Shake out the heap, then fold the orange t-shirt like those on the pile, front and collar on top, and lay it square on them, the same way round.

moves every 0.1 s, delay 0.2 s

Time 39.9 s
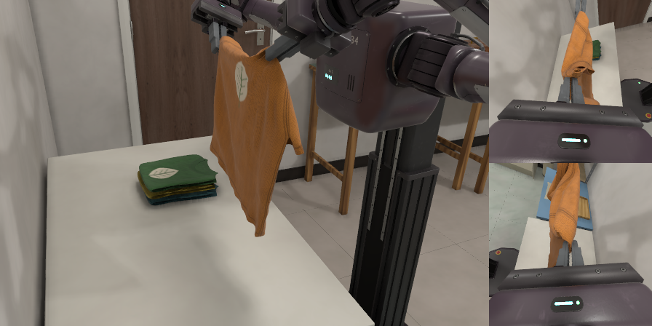C526 R490552494508558419417458462005e500542619 L515542440443558558582542538003e619544390

hold
hold
hold
hold
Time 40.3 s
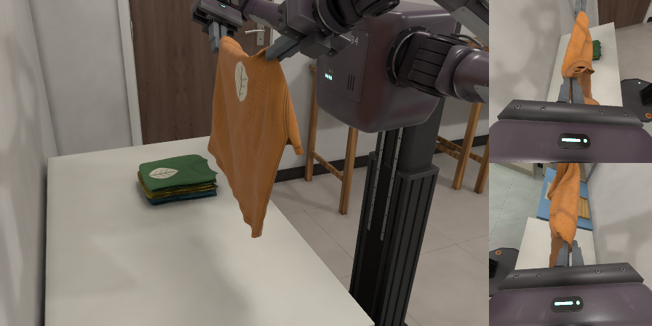C526 R490552494508558419417458462005e500542619 L515542440443558558582542538003e619544390

hold
hold
hold
hold
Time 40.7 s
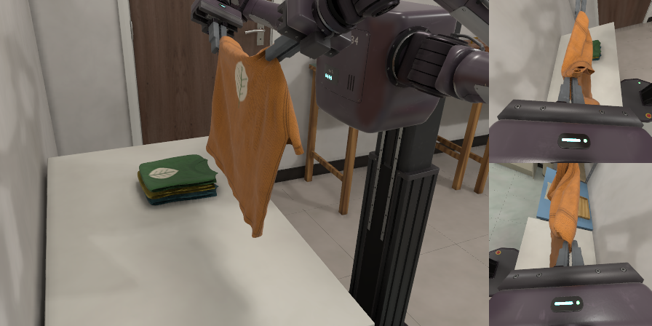C526 R490552494508558419417458462005e500542619 L515542440443558558582542538003e619544390

hold
hold
R505506504502500497500e502498502 L505504505500500497500
R509512508504500495500 L509508509501500494500
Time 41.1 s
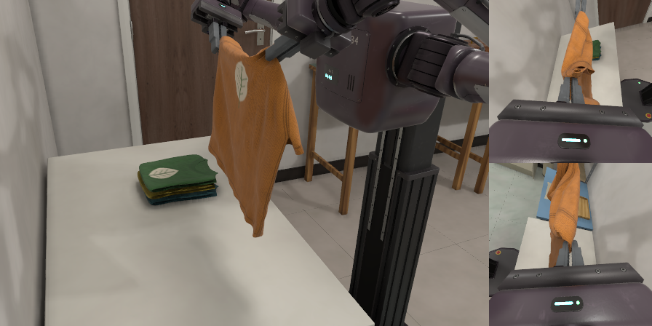C526 R490552494508558419417458462005e500542619 L515542440443558558582542538003e619544390

R512515510504500494500 L511510512501500492500
R513518512505500492500 L512512514501500490500
R514521513506500491500 L513513515501500489500
R515522513507500491500 L514514515501500489500e496495500
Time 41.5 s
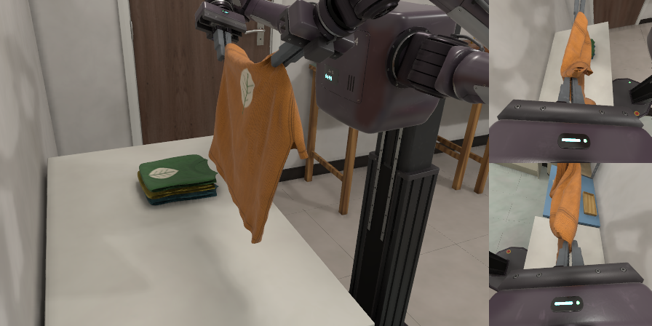C526 R495560498515563424413471459005e503543621 L520548445452565559587530539003e617544390

R516523513508500491500 L515515516501500488500
R517524514508500490500 L516515516502500487500
R518524515508500490500 L517516517502500487500
R518525515508500490500 L517516517501500487500
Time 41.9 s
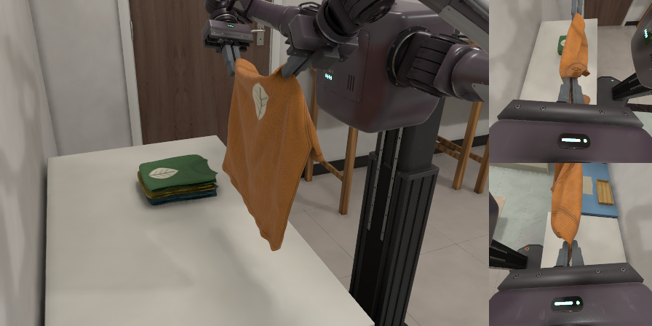C526 R501570503523568430411486457005e505545623 L525554451463571560591514540003e616542390

R518525515508500489500 L517516518501500486500
R518525516508500489500 L517516518502500486500
R517524515508500490500 L516516517502500487500
R517523514508500490500 L516515516501500487500
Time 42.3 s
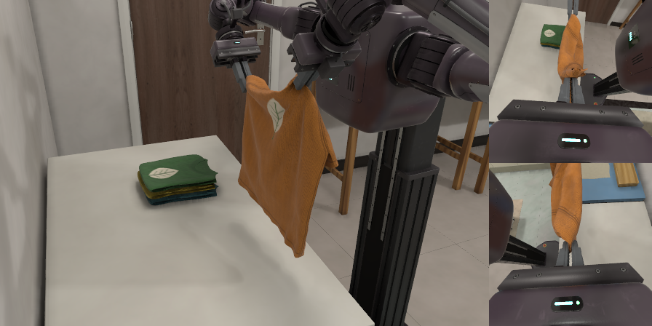C526 R509581510534571439410506457005e507547625 L532561459478575562591494540003e612542389

R517522514507499490500 L516514515501500488500
R516521514507500491500 L515514515502500489500
R515520512507500492500 L514512515502500489500
R513518511506500492500 L513511513501500490500
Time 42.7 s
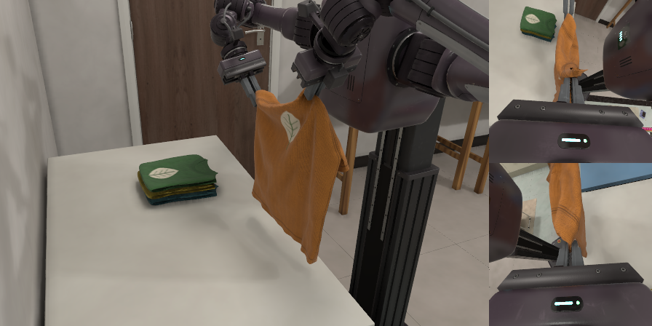C526 R515591516545572447412524458005e508548626 L539568465492577564589477540003e609542389

R511516510505500493500 L511510511501500491500
R510513509505500494500 L510508510501500492500
R507507505 L507504506
hold
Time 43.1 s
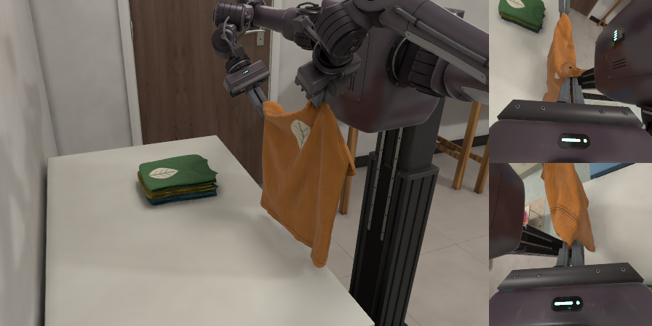C526 R520599520553571453416537461005e508550626 L544573471503576565584463539003e606543388

hold
hold
hold
hold
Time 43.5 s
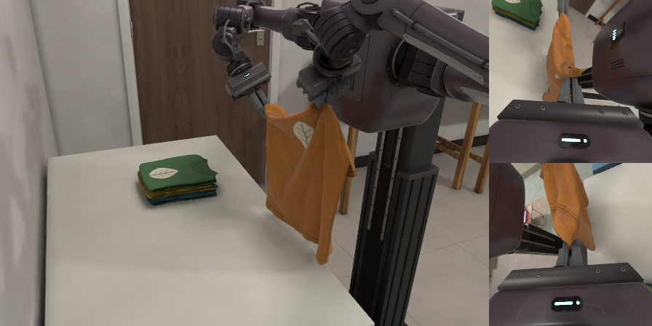C526 R521599521553571454416537461005e508550626 L544573471503576565584463539003e606543388

R500500500 L500500500
R498500499 L498501499
R498500498 L498501499
R499500499
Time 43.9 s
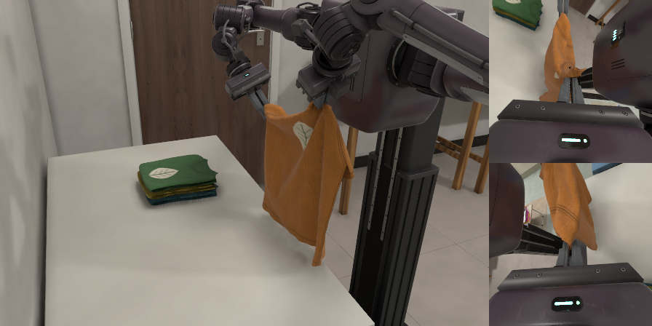C526 R520599520553571454416537461005e508550626 L543573471503576565584463539003e606543388

L500500500
hold
hold
hold
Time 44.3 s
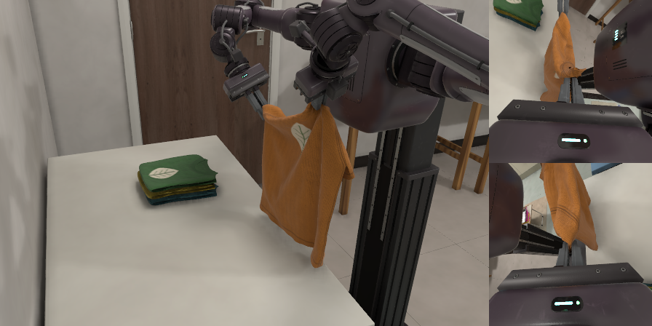C526 R520599520553571454416537461005e507550625 L543574470503576565584463539003e605543388

R501500500
hold
hold
hold
hold
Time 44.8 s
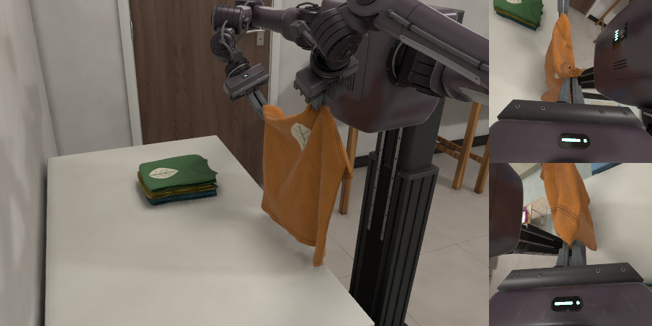C526 R520599520553571454416537461005e507550625 L543574470503576565584463539003e605543388

hold
hold
hold
hold
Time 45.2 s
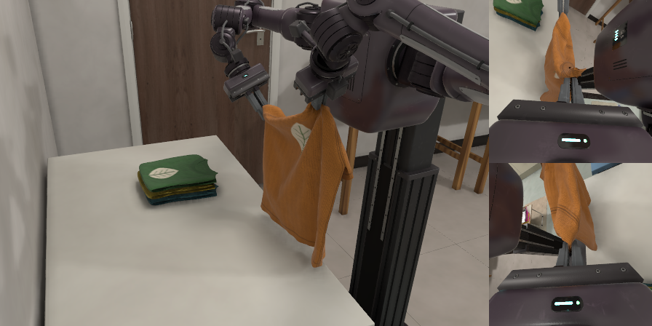C526 R520599520553571454416537461005e507550625 L543574471503576565584463539003e605543388

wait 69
R498500500 L500507497
R495500499 L498514494500500499500
R493501497 L495518492
R491503497 L493520491
R490504496 L492521491e497502500
